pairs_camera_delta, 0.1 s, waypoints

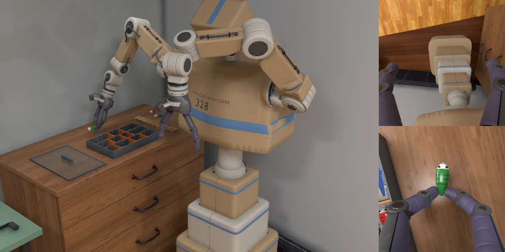R -435 -2 2140, -35 93 13, -55 -31 77, 6, tips 0 -12 146, 0 11 147. L -33 40 1386, 1 93 38, -77 -24 60, 126, tips 0 75 146, 0 -74 147. Base. Camera 856, 0 -93 -38

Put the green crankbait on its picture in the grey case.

R: position x=+0 y=-22 z=-12 rotation rx=+0.6 ry=+6.5 rz=+1.3 grip=-6 thumb thumb_x=+0 thumb_y=+3 thumb_z=-2 index index_x=+0 index_y=-6 index_z=-2 | L: position x=+0 y=+0 z=+0 rotation rx=+0.0 ry=+0.0 rz=+0.1 | base forward=+0 left=+0 turn_left=+0.0
